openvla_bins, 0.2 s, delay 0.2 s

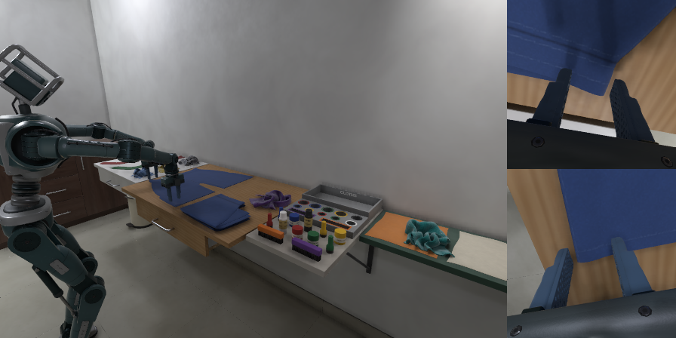R -415 150 1397, 1 96 29, 65 -23 73, 40. L -666 49 1755, 1 96 29, -65 23 -72, 40. Base. Camera 1403, -1 -96 -29

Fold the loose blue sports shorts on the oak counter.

129 131 130 128 128 128 93 127 132 129 128 128 128 93 128 128 128
